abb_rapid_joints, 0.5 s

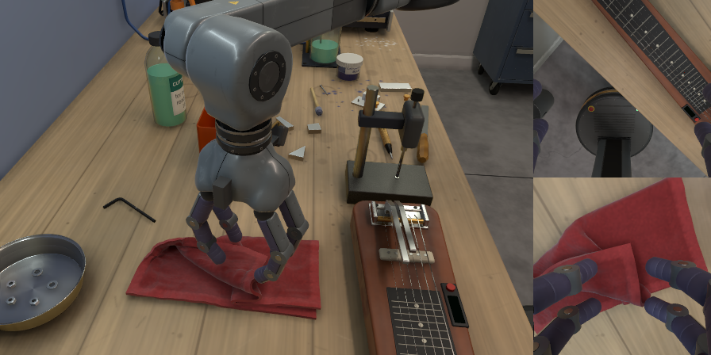R joints 58 64 -57 74 -104 90 73, 647 -455 63, -1 0 -100, -39 92 0, 46, tips 22 -32 176, 22 32 176, -22 32 176, -22 -32 176. L joints 101 20 -89 74 -82 97 -35, 615 -44 275, 0 0 -100, 0 -100 0, 151, tips 22 88 176, 22 -88 176, -22 -88 176, -22 88 176. Torso joints 612. Camera 885 -134 504, -50 -60 -62, -77 64 1
T_ROB_R: MoveAbsJ [57.6,63.6,-56.7,73.8,-104.2,89.9,73.5], vmax, fine, tool0;
T_ROB_R: g_MoveTo 45.6;
T_ROB_R: Set_thumb [22.0,-32.4,175.8];
T_ROB_R: Set_index [22.1,32.4,175.8];
T_ROB_R: Set_middle [-22.1,32.4,175.8];
T_ROB_R: Set_ring [-22.1,-32.0,176.1];
T_ROB_L: MoveAbsJ [100.6,19.7,-89.2,74.4,-81.5,96.9,-34.6], vmax, fine, tool0;
T_ROB_L: g_MoveTo 151.3;
T_ROB_L: Set_thumb [22.1,87.6,175.9];
T_ROB_L: Set_index [22.1,-87.6,175.9];
T_ROB_L: Set_middle [-22.1,-87.6,175.9];
T_ROB_L: Set_ring [-22.1,87.7,175.9];
Set_torso [611.6];

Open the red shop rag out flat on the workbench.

T_ROB_R: MoveAbsJ [56.0,63.1,-57.5,71.9,-104.4,86.8,62.4], vmax, fine, tool0;
T_ROB_R: g_MoveTo 43.8;
T_ROB_R: Set_thumb [22.0,-30.5,175.8];
T_ROB_R: Set_index [22.1,30.4,175.8];
T_ROB_R: Set_middle [-22.1,30.4,175.8];
T_ROB_R: Set_ring [-22.1,-29.7,176.1];
